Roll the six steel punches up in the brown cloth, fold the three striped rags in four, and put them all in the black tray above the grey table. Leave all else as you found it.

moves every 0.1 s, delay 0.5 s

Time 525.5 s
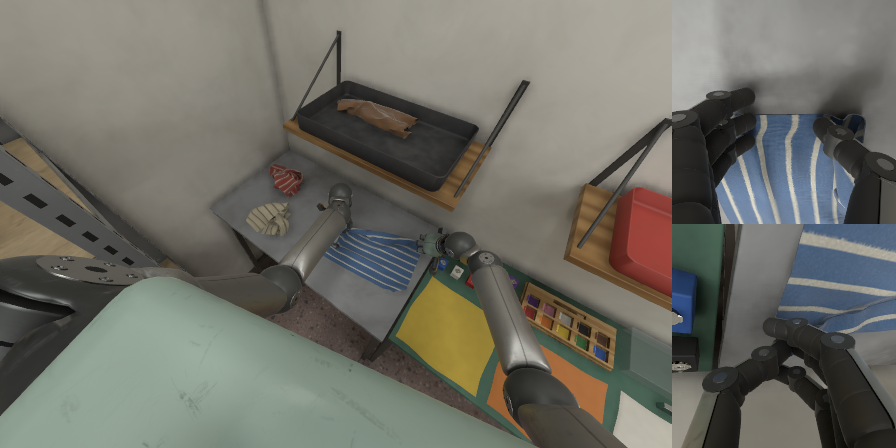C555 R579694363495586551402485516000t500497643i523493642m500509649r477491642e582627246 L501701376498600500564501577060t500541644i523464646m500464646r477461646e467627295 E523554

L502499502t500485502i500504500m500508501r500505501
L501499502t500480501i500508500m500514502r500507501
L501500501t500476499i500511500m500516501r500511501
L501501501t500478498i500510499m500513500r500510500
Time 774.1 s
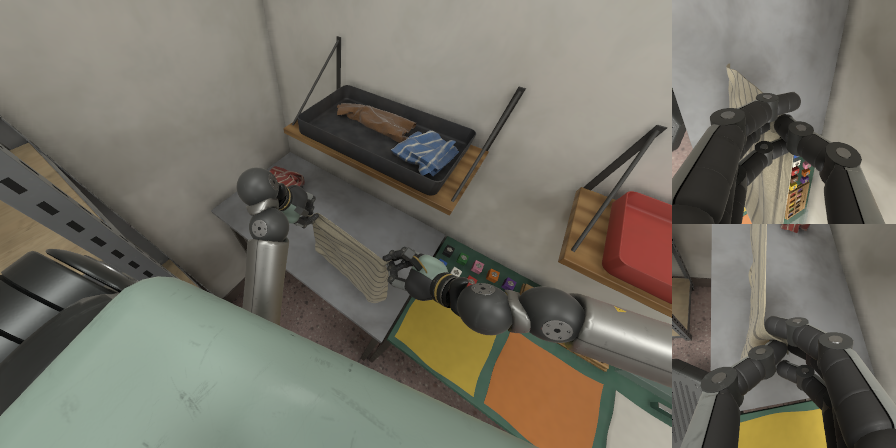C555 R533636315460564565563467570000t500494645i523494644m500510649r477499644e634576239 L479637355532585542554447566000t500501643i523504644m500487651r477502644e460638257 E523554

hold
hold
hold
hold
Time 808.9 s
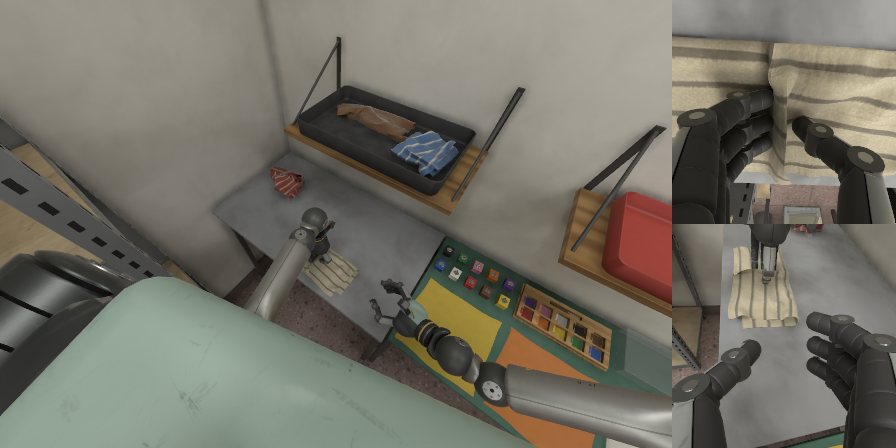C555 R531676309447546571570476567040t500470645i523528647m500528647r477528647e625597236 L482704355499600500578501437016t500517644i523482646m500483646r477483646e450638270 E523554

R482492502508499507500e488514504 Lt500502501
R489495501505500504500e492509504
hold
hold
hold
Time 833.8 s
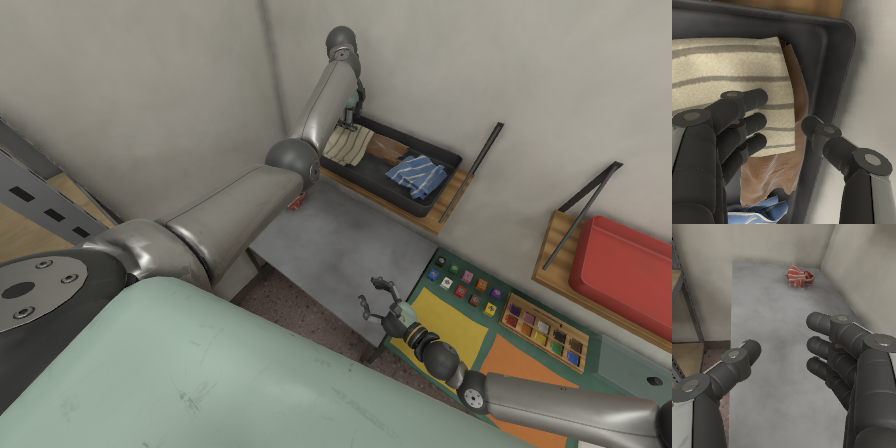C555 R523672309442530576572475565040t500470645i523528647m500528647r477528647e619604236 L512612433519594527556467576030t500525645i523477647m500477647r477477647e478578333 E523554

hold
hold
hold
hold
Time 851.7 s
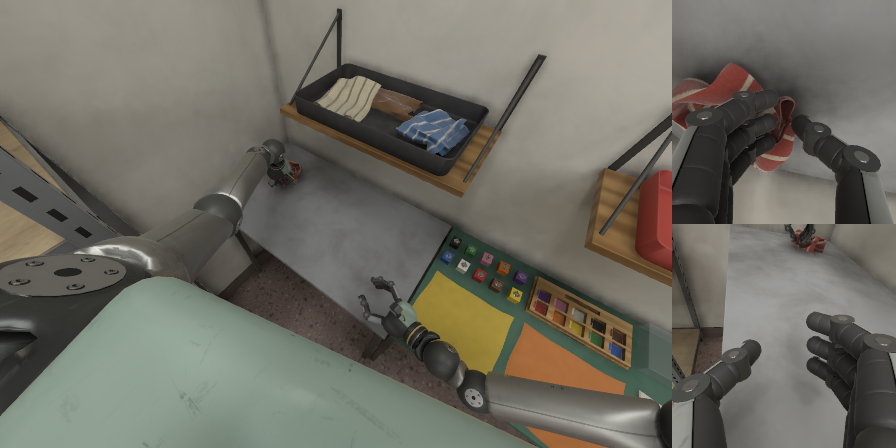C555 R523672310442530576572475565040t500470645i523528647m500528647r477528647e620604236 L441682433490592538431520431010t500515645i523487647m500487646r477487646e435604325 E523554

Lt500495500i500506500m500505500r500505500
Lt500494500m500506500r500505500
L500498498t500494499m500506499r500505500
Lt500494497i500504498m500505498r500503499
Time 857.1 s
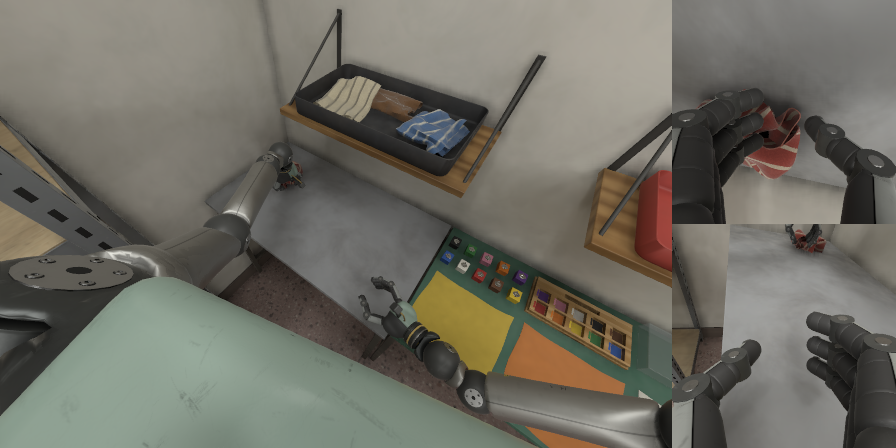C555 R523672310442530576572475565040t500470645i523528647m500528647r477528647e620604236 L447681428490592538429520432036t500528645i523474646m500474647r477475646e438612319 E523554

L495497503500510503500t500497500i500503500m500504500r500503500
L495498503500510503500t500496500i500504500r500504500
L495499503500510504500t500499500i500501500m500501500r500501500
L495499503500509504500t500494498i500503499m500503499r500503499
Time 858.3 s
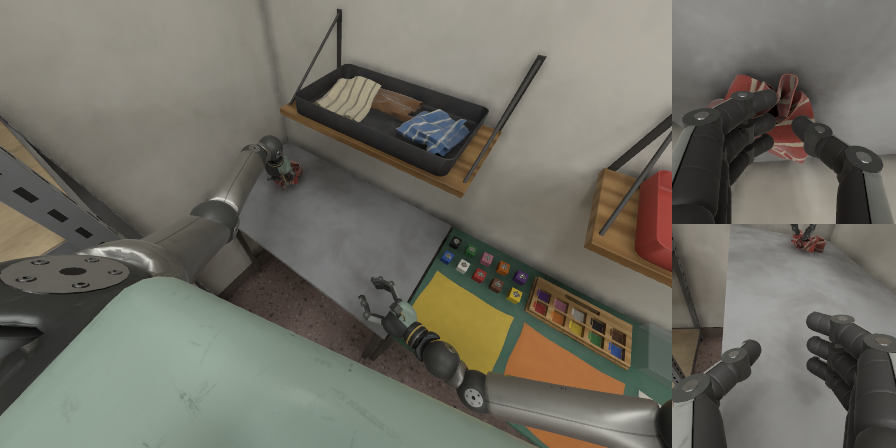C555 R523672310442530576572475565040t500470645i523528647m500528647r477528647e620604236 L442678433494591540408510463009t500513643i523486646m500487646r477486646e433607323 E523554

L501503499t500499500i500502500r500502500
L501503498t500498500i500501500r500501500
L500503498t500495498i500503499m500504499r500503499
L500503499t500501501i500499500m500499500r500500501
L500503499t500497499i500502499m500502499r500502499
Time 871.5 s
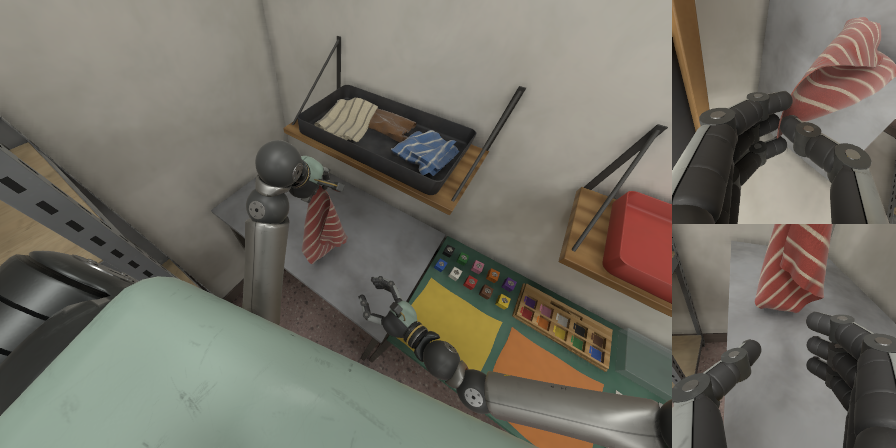C555 R523672310442530576572475565040t500470645i523528647m500528647r477528647e620604236 L485616362518579559465561429000t500506643i523497644m500489647r477497644e459637270 E523554

hold
hold
hold
hold
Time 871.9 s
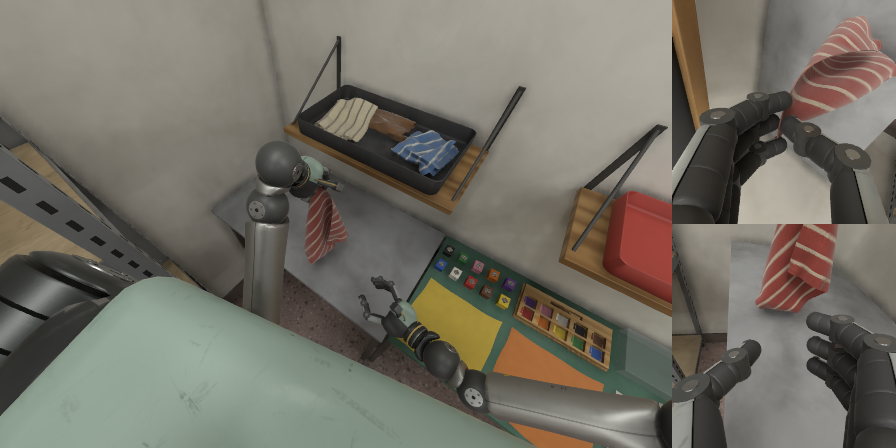C555 R523672310442530576572475565040t500470645i523528647m500528647r477528647e620604236 L485616362518579559465561429000t500506643i523497644m500489647r477497644e459637270 E523554

hold
hold
hold
hold
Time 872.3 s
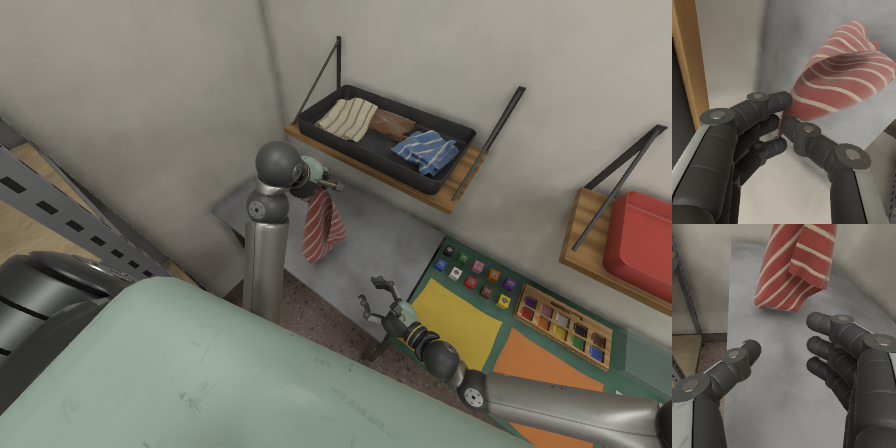C555 R523672310442530576572475565040t500470645i523528647m500528647r477528647e620604236 L485616362518579559465561429000t500506643i523497644m500489647r477497644e459637270 E523554

hold
hold
hold
hold
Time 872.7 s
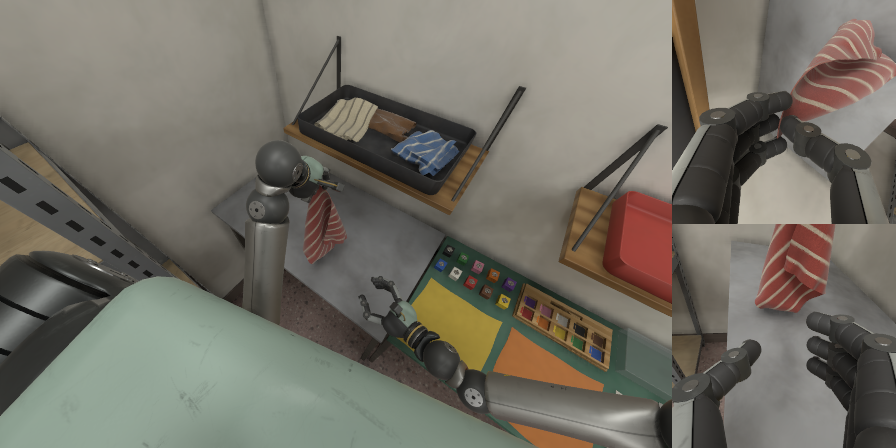C555 R523672310442530576572475565040t500470645i523528647m500528647r477528647e620604236 L485616362518579559465561429000t500506643i523497644m500489647r477497644e459637270 E523554

hold
hold
hold
hold
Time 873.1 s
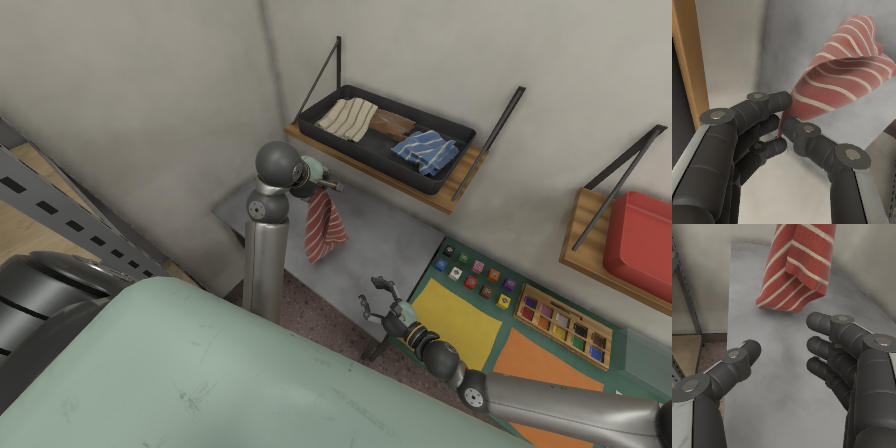C555 R523672310442530576572475565040t500470645i523528647m500528647r477528647e620604236 L485616362518579559465561429000t500506643i523497644m500489647r477497644e459637270 E523554

hold
hold
hold
hold
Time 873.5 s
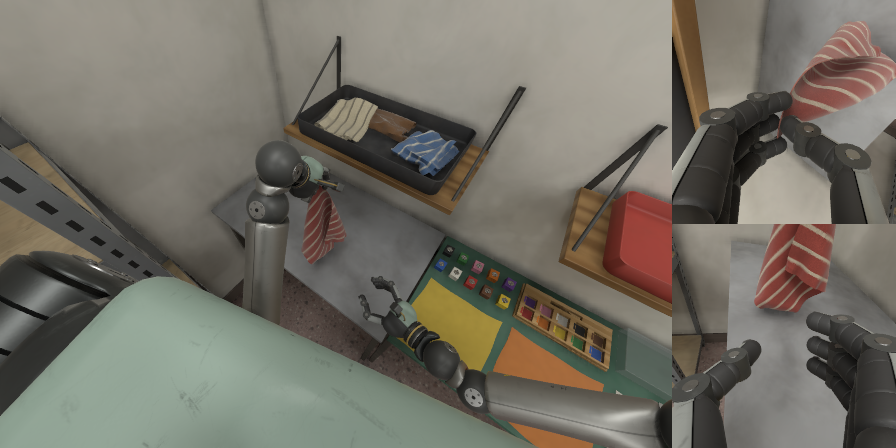C555 R523672310442530576572475565040t500470645i523528647m500528647r477528647e620604236 L485616362518579559465561429000t500506643i523497644m500489647r477497644e459637270 E523554

hold
hold
hold
hold
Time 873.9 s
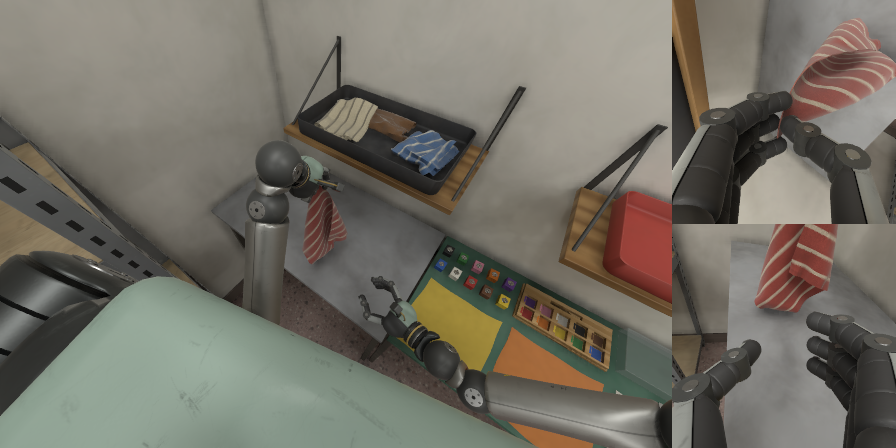C555 R523672310442530576572475565040t500470645i523528647m500528647r477528647e620604236 L485616362518579559465561429000t500506643i523497644m500489647r477497644e459637270 E523554

hold
hold
hold
hold
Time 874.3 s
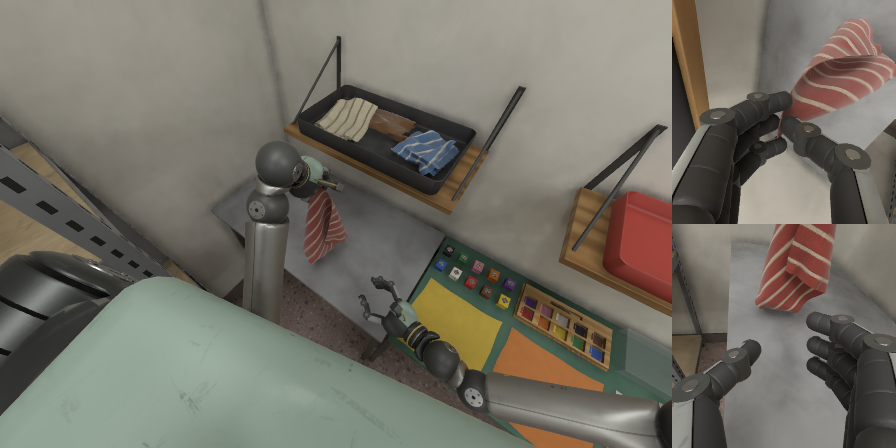C555 R523672310442530576572475565040t500470645i523528647m500528647r477528647e620604236 L485616362518579559465561429000t500506643i523497644m500489647r477497644e459637270 E523554

hold
hold
hold
hold
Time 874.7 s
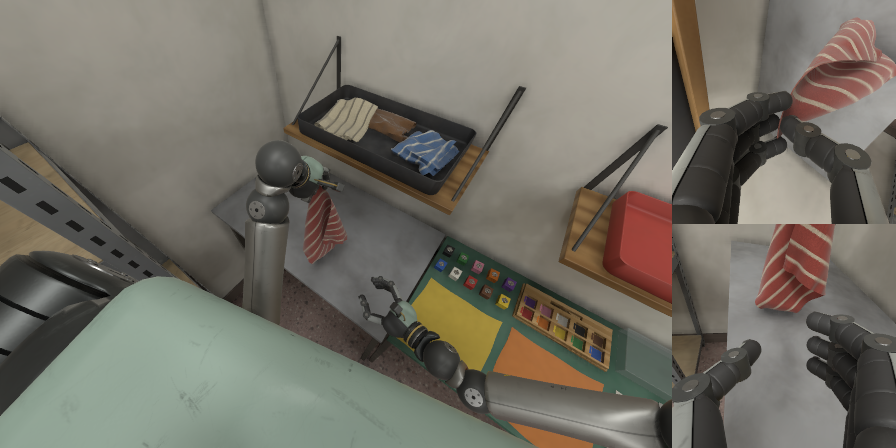C555 R523672310442530576572475565040t500470645i523528647m500528647r477528647e620604236 L485616362518579559465561429000t500506643i523497644m500489647r477497644e459637270 E523554

hold
hold
hold
hold
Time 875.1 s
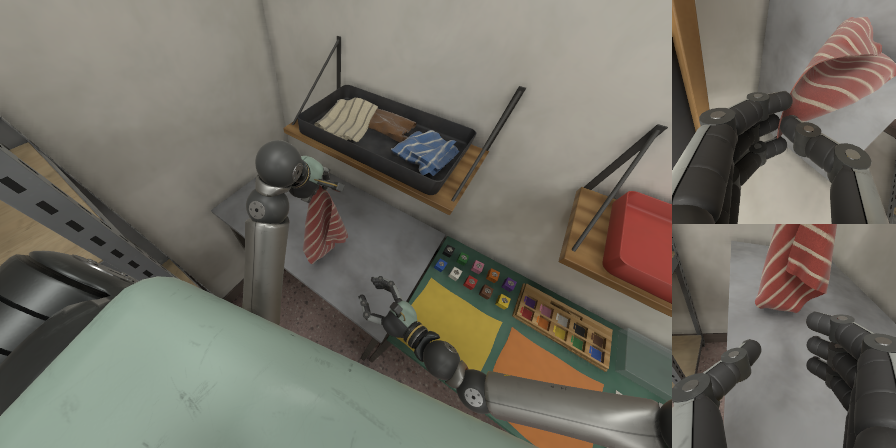C555 R523672310442530576572475565040t500470645i523528647m500528647r477528647e620604236 L485616362518579559465561429000t500506643i523497644m500489647r477497644e459637270 E523554

hold
hold
hold
hold
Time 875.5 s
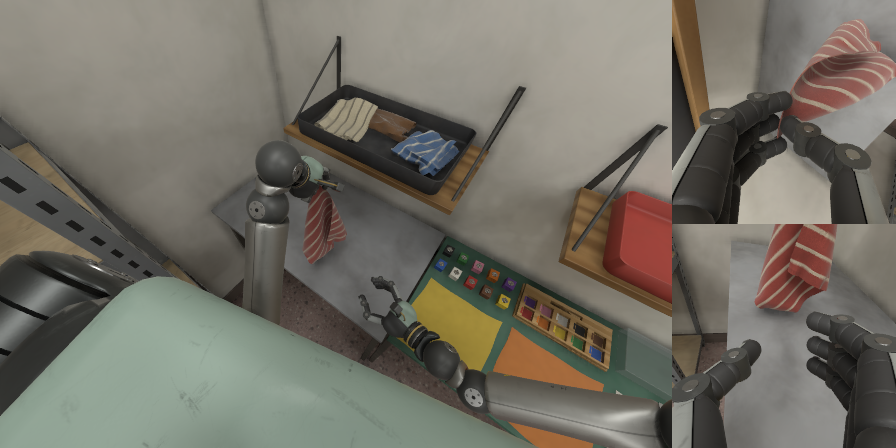C555 R523672310442530576572475565040t500470645i523528647m500528647r477528647e620604236 L485616362518579559465561429000t500506643i523497644m500489647r477497644e459637270 E523554

hold
hold
hold
hold
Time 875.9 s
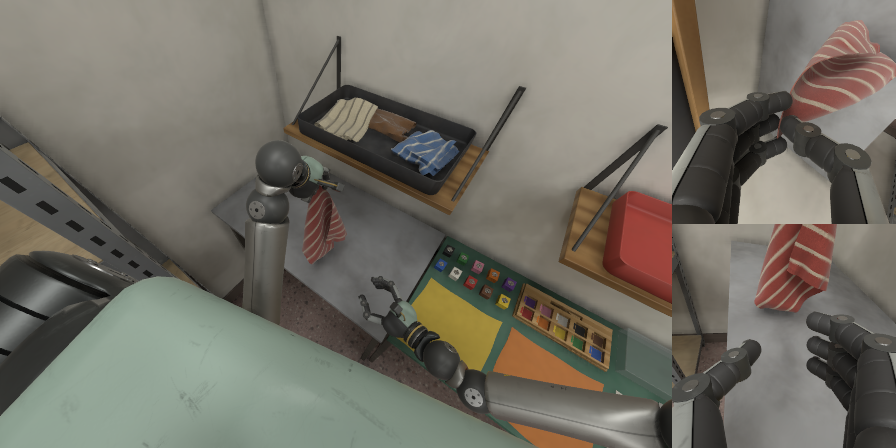C555 R523672310442530576572475565040t500470645i523528647m500528647r477528647e620604236 L485616362518579559465561429000t500506643i523497644m500489647r477497644e459637270 E523554

hold
hold
hold
hold
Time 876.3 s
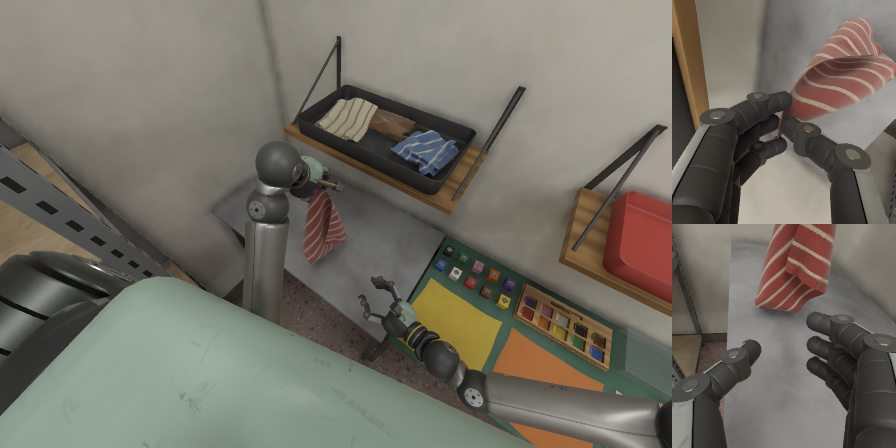C555 R523672310442530576572475565040t500470645i523528647m500528647r477528647e620604236 L485616362518579559465561429000t500506643i523497644m500489647r477497644e459637270 E523554

hold
hold
hold
hold
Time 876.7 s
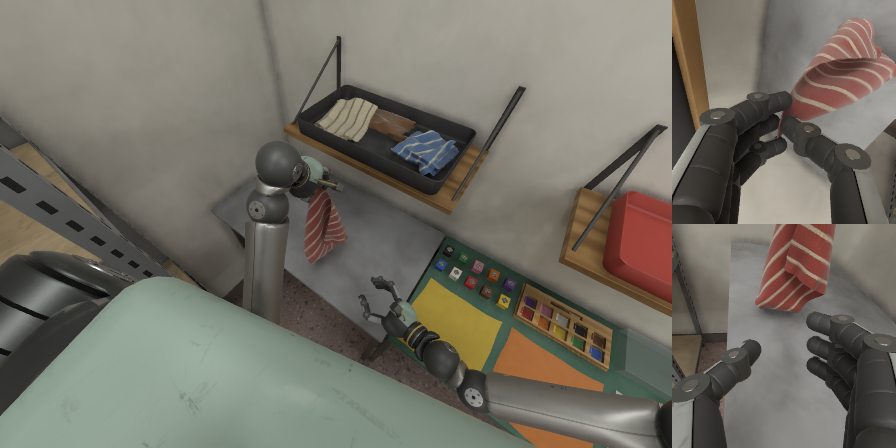C555 R523672310442530576572475565040t500470645i523528647m500528647r477528647e620604236 L485616362518579559465561429000t500506643i523497644m500489647r477497644e459637270 E523554

hold
hold
hold
hold
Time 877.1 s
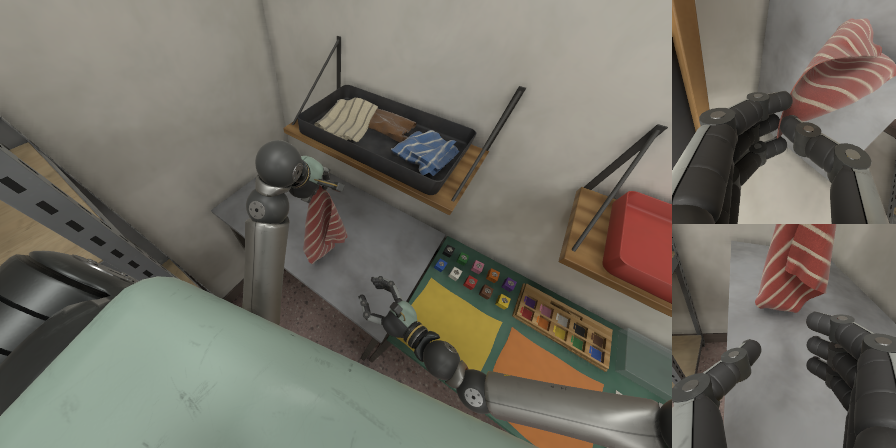C555 R523672310442530576572475565040t500470645i523528647m500528647r477528647e620604236 L485616362518579559465561429000t500506643i523497644m500489647r477497644e459637270 E523554

hold
hold
R496498504499502502500t500503500i500497500m500497500r500497500 L499499499500497498500
R492497508498504503500t500504499i500498500r500498500 L499499499499494495500
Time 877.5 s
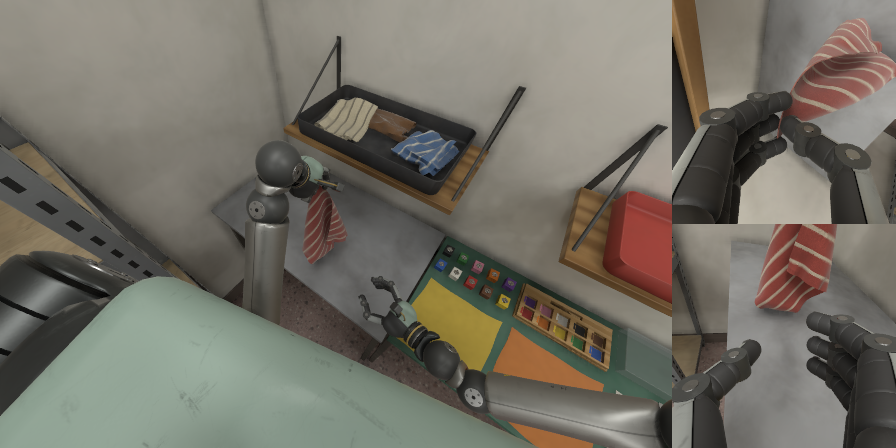C555 R523672310442530576572475565040t500470645i523528647m500528647r477528647e620604236 L485616362518579559465561429000t500506643i523497644m500489647r477497644e459637270 E523554

R490496509498505502500t500502500i500499500m500498500r500499500 L498499500498493494500
R491495509499505502500t500503500i500499500m500498500r500499500 L498499500498492494500
R491496508499505502500t500501500m500499500 L499499499499492495500
R491496509498505502500 L499498499499493495500
R491496509498505503500 L498498499498493494500
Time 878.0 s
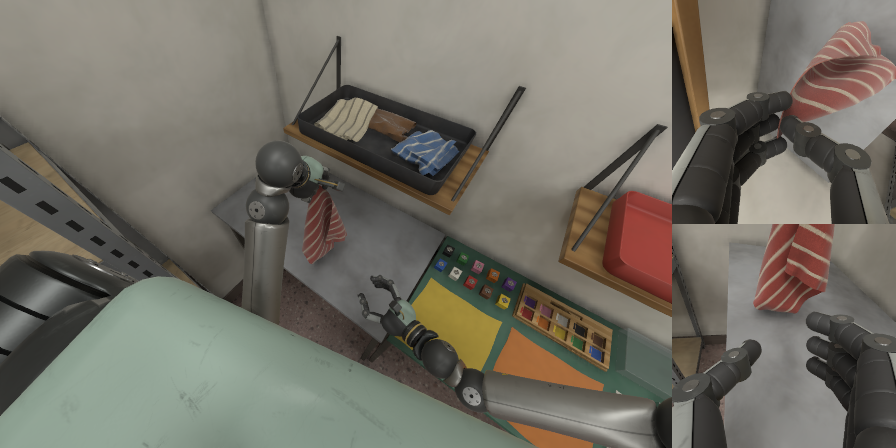C555 R522672312444530577574477563037t500472645i523526647m500526647r477526647e618605237 L485616362519579559470562427000t500506643i523497644m500489647r477497644e458637270 E523554

R491496509498505503500e490506507 L499499499498492494500
R492496509498505502500e490506508 L499499499499492495500
R491496509498505502500e490507506 L498499499499493495500
R491496508498505502500e490508505 L499499499498493494500
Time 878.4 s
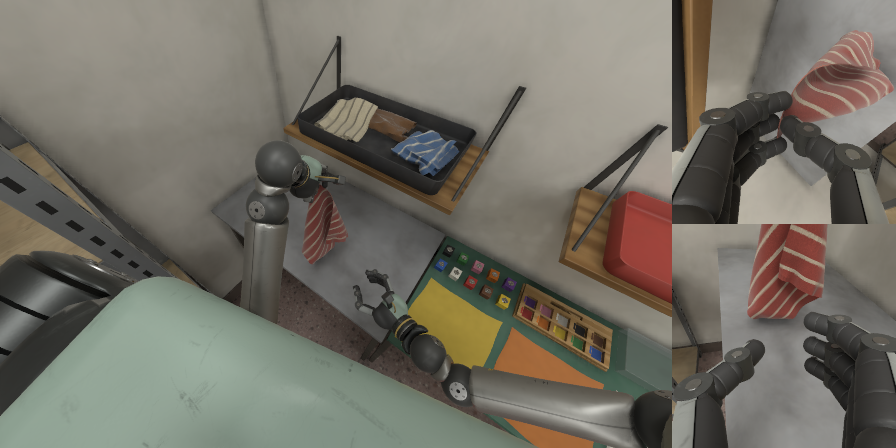C555 R518670316449530580580481558034t500474645i523526646m500525647r477525647e615609239 L485616362518579559484562423000t500506643i523497644m500489647r477497644e457637270 E523554

R491496508498505502500e489507506 L499499499498493494500
R491496508498505503500e489507506 L499498499498493495500
R492496509499505503500e488507505 L499498499498492495500
R492496509499505502500 L499499500499492494500
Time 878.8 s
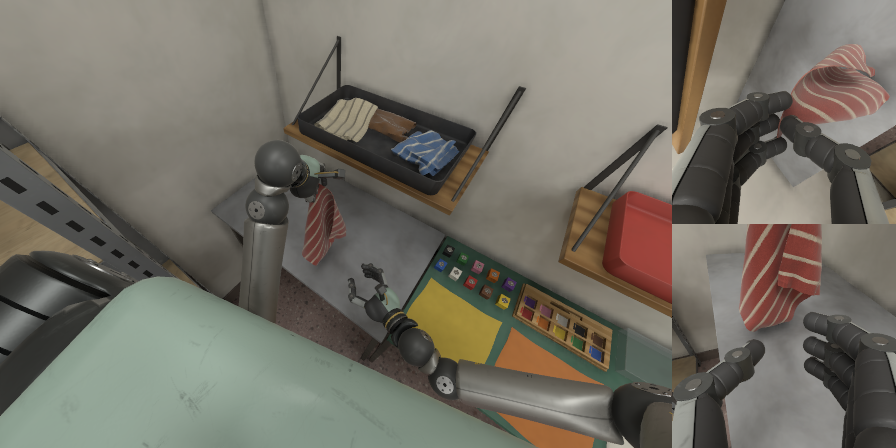C555 R514669321454531583584486552034t500474645i523525646m500525647r477525647e611612241 L484616362518579559498560420000t500506643i523497644m500489647r477497644e456637271 E523554

R491495509498505502500 L499499499499493494500
R491496509498505502500 L499499499498493495500
R491496509498505503500 L499498499498492495500
R491496509498505503500 L499498499498492494500
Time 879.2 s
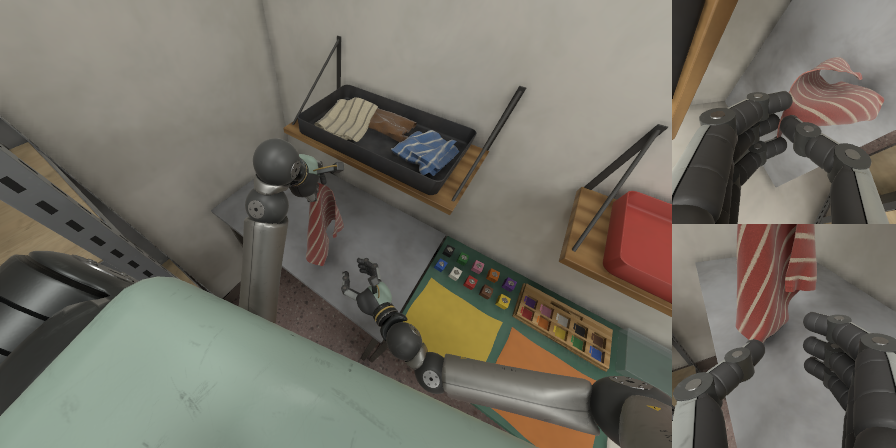C555 R511667325459531586589491546034t500474645i523525646m500525647r477525647e606615243 L484615362518579559513557419000t500506643i523497644m500489647r477497644e456637272 E523554

R491495509498505502500 L499499499499493494500
R492496508498505502500 L499499499499493495500
R492496507499505502500e488504507 L499498499498493495500
R495498504499503501500
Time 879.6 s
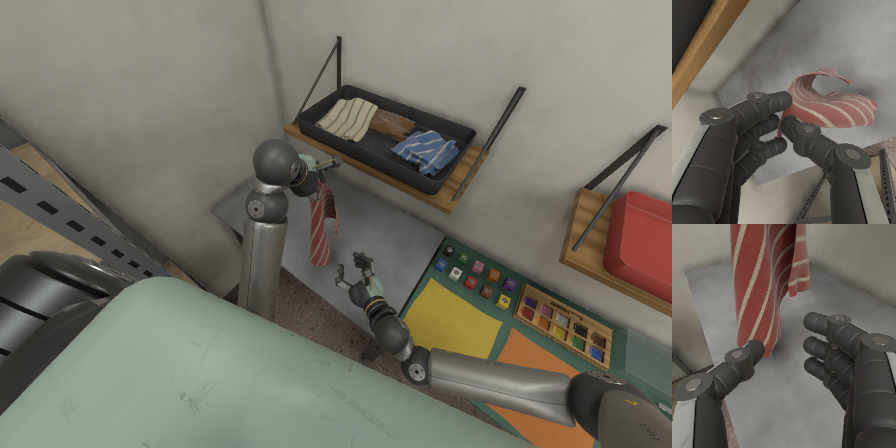C555 R507666329464532588592496539034t500474645i523525646m500525647r477525647e601618245 L484615362518579559527553420000t500506643i523497644m500489647r477497644e455637272 E523554

L500500499500498499500
hold
hold
hold
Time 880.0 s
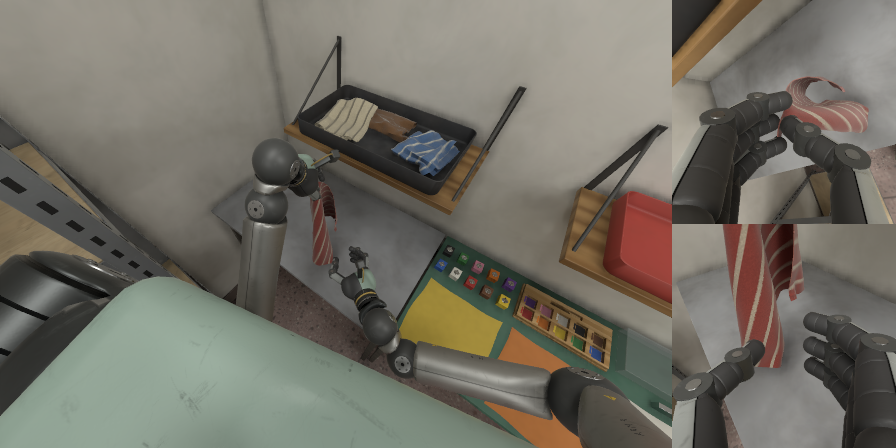C555 R504664333470534589595500532034t500474645i523525646m500525647r477525647e595620247 L484615362518579559540549422000t500506643i523497644m500489647r477497644e455637272 E523554

hold
L500499499
hold
hold
